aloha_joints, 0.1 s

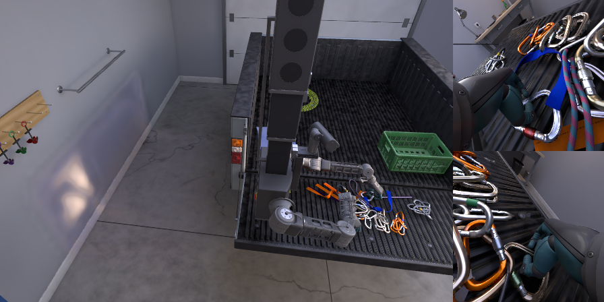R joints 73 0 -101 75 50 -101 134, 519 34 -4, 0 1 -100, 58 -81 0, 9, tips 17 28 107, 18 60 108, 6 43 74, -10 40 66. L joints 48 27 -29 52 58 -59 -34, 711 316 -4, 0 1 -100, -85 53 0, 7, tips 18 -30 106, 18 -61 107, 6 -43 74, -10 -40 66. Torso joints 311. Base. Camera -95 -1114 1517, -11 76 -64, 99 14 -1
[0.831, 0.476, -0.505, 0.911, 1.011, -1.038, -0.590, 0.07, 0.018, -0.030, 0.106, 0.018, -0.061, 0.107, 0.006, -0.043, 0.074, -0.010, -0.040, 0.066, 1.280, -0.005, -1.765, 1.310, 0.869, -1.766, 2.342, 0.09, 0.017, 0.028, 0.107, 0.018, 0.060, 0.108, 0.006, 0.043, 0.074, -0.010, 0.040, 0.066, 0.311, 0.000, 0.000, 0.000]

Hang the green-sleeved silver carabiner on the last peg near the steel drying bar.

[0.825, 0.479, -0.506, 0.917, 1.010, -1.041, -0.587, 0.02, 0.018, -0.033, 0.106, 0.018, -0.057, 0.108, 0.006, -0.043, 0.075, -0.010, -0.040, 0.067, 1.276, -0.005, -1.766, 1.312, 0.871, -1.764, 2.343, 0.08, 0.017, 0.027, 0.107, 0.018, 0.056, 0.108, 0.006, 0.043, 0.075, -0.010, 0.040, 0.066, 0.311, 0.000, 0.000, 0.000]
